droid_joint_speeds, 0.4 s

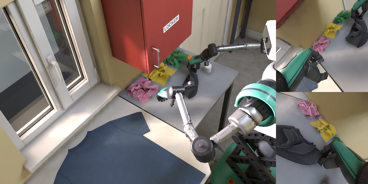R joints 55 42 -60 94 43 -58 26, 581 -143 798, 1 -3 -100, 93 37 0, 0, tips 15 48 120, 22 60 126, 4 58 124, -13 53 122, -27 55 109. L joints 46 67 -41 117 60 -63 23, 509 242 904, 0 0 -100, -94 34 0, 40, tips 15 -20 124, 21 -74 125, 4 -75 125, -13 -75 122, -28 -77 109. Torso joints 234. Base. Camera -141 1103 2169, 49 -47 -73, -76 -64 -9

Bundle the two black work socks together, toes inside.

[0.11, -0.08, -0.01, 0.17, -0.19, -0.33, 0.19, 1.00, 0.000, 0.000, 0.000, 0.000, 0.000, 0.000, -0.001, -0.004, 0.000, 0.000, -0.003, 0.000, 0.000, 0.000, 0.000, 0.00, 0.00, 0.00, 0.00, 0.00, 0.00, 0.00, 0.58, 0.000, 0.000, 0.000, 0.000, 0.000, 0.000, 0.000, 0.000, 0.000, 0.000, 0.000, 0.000, 0.000, 0.000, 0.000, 0.000, 0.000, 0.000, 0.000]
